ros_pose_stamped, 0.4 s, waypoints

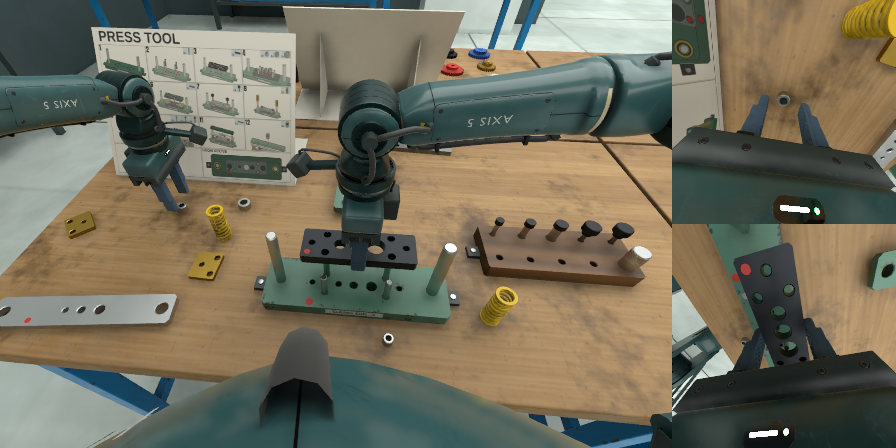R 397 -67 946, 0 -1 -100, 98 -18 0, 54. L 596 270 891, 0 0 -100, -98 18 0, 42. Base. Head -5 48. Camera 108 -7 1321, 67 -6 -74, -9 -100 0
right_pose: {position: {x: 0.3970, y: -0.0675, z: 0.9463}, orientation: {x: 0.767, y: 0.642, z: -0.001, w: 0.002}}
right_gripper: {position: 0.0539}
left_pose: {position: {x: 0.5961, y: 0.2701, z: 0.8912}, orientation: {x: -0.642, y: 0.767, z: 0.001, w: 0.000}}
left_gripper: {position: 0.0419}
base: {forward: 0.0000, left: 0.0000, turn_left: 0.000}
head: {pan: -0.087, tilt: 0.837}

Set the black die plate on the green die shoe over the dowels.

right_pose: {position: {x: 0.3739, y: -0.0632, z: 0.9336}, orientation: {x: 0.767, y: 0.642, z: -0.001, w: 0.002}}
right_gripper: {position: 0.0439}
left_pose: {position: {x: 0.5957, y: 0.2702, z: 0.8915}, orientation: {x: -0.642, y: 0.767, z: 0.001, w: 0.000}}
base: {forward: -0.0001, left: 0.0002, turn_left: 0.000}
